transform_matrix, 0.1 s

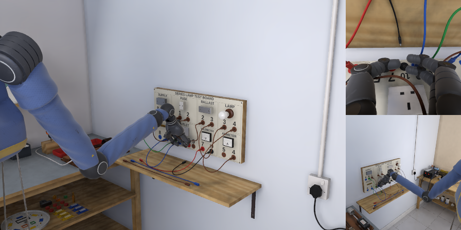R 999 -491 938, 51 -12 -85, 41 90 12, 12, tips 0 -18 158, 15 16 160, -15 16 160. Base. Camera -832 -1059 1577, 92 31 -24, 32 -95 -1
matrix: -0.753 0.411 0.513 0.999 0.408 0.904 -0.124 -0.491 -0.515 0.116 -0.849 0.938; gripper: 0.012; thumb: 0.000 -0.018 0.158; index: 0.015 0.016 0.160; middle: -0.015 0.016 0.160
base: 0.000 0.000 0.000

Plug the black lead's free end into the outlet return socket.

matrix: -0.755 0.411 0.510 0.998 0.410 0.904 -0.121 -0.490 -0.511 0.118 -0.851 0.942; index: 0.015 0.017 0.160
